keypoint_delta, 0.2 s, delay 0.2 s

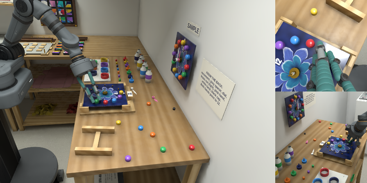R -171 535 783, 45 81 -38, -25 -29 -92, 28. Camera 591, 3 52 85, 100 -6 0

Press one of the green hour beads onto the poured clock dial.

R502502499494500494499506510
